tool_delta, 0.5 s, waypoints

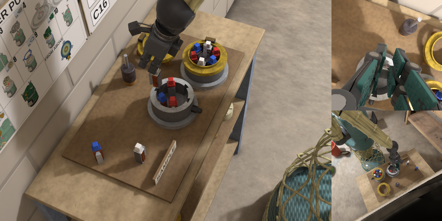R -85 896 776, -32 93 17, 41 -2 91, 13. Camera 1105, -4 82 57, 100 5 0

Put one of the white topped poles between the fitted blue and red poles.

R487510522499499503494
